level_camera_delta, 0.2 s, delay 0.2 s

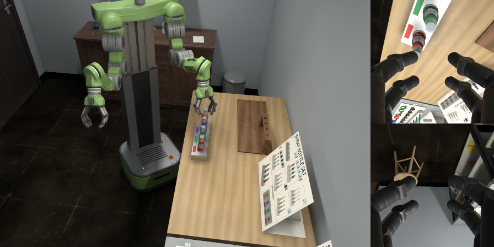R -420 965 1120, -2 87 -50, 100 0 -4, 40, tips 18 -28 146, 18 28 147, -18 28 146, -18 -28 146. L 127 997 1271, 11 96 -25, 95 -3 32, 37, tips 19 27 146, 18 -26 147, -18 -26 147, -18 26 147. Base. Camera 1254, 1 65 76, 100 -2 0

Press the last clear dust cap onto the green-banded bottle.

R500500500500500500501i500500500m500500500r500500500 L500494500500500500499t500500500i500500500m500500500r500500500 B500500500
